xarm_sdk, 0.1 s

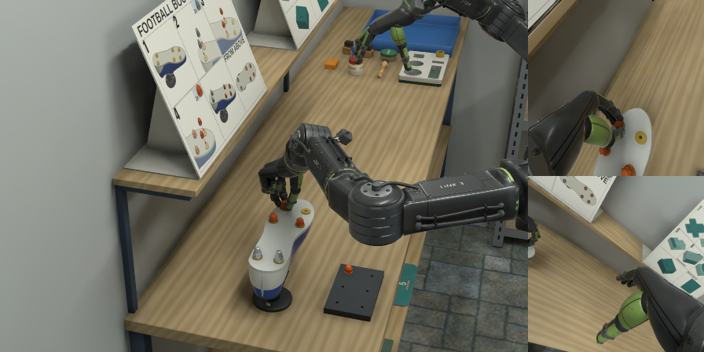R 469 -213 361, 0 0 -100, 100 0 0, 96, tips 15 -12 123, 21 106 124, 4 106 125, -13 107 122, -28 104 102. L 577 115 141, 0 1 -100, -85 52 1, 8, tips 16 -36 124, 23 -58 125, 6 -59 124, -9 -41 58, -21 -40 52. Base. Camera 21 1531 1074, 34 -80 -49, -92 -39 0
right.set_servo_cartesian([468.7, -213.2, 361.0, -179.9, -0.1, 90.0])
right.set_gripper_position(850)
right.move_thumb(14.9, -12.0, 123.1)
right.move_index(21.1, 105.6, 124.2)
right.move_middle(3.9, 106.3, 125.3)
right.move_ring(-12.5, 106.7, 121.6)
right.move_little(-28.1, 104.4, 102.2)
left.set_servo_cartesian([577.3, 115.1, 140.9, 179.4, 0.6, -121.5])
left.set_gripper_position(72)
left.move_thumb(16.3, -35.6, 123.9)
left.move_index(23.3, -58.0, 125.0)
left.move_middle(6.2, -59.4, 124.1)
left.move_ring(-9.5, -40.5, 57.8)
left.move_little(-21.3, -40.5, 52.4)
base.move(0.0, 0.0, 0.0)

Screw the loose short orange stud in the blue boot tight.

right.set_servo_cartesian([468.7, -213.6, 360.8, -179.9, -0.1, 90.0])
left.set_servo_cartesian([578.1, 115.3, 140.7, 179.8, 0.2, -141.0])
left.set_gripper_position(0)
left.move_thumb(15.3, -46.8, 120.2)
left.move_index(22.3, -53.0, 123.6)
left.move_middle(6.1, -55.0, 122.4)
left.move_ring(-10.0, -41.3, 56.6)
left.move_little(-21.0, -40.5, 52.3)
base.move(-0.1, 0.0, 0.0)
